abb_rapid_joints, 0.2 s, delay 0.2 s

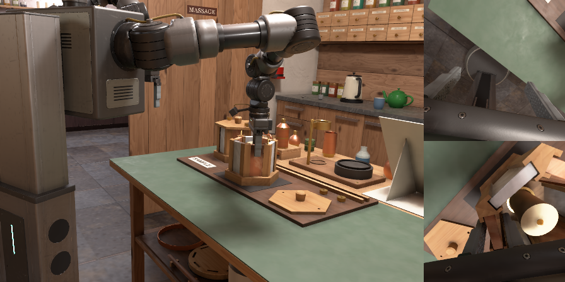R joints 106 50 -126 112 -64 1 24, 465 -375 930, 0 0 -100, 82 57 0, 30. L joints 126 -5 -104 128 -55 18 -136, 317 -3 1075, 0 0 -100, 0 -100 0, 110. Torso joints 777. Base. Camera -670 -883 1252, 83 50 -23, 52 -85 3
T_ROB_R: MoveAbsJ [105.8,50.3,-125.9,111.7,-64.4,0.7,23.8], vmax, fine, tool0;
T_ROB_R: g_MoveTo 29.7;
T_ROB_L: MoveAbsJ [125.6,-4.5,-103.8,127.8,-55.1,18.3,-136.3], vmax, fine, tool0;
T_ROB_L: g_MoveTo 110.0;
Set_torso [776.5];
Set_base [0.0,0.0,0.0];

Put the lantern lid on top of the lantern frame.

T_ROB_R: MoveAbsJ [109.4,51.0,-124.7,113.4,-67.5,3.4,24.7], vmax, fine, tool0;
T_ROB_L: MoveAbsJ [125.6,-4.5,-103.7,127.9,-55.1,18.2,-136.2], vmax, fine, tool0;
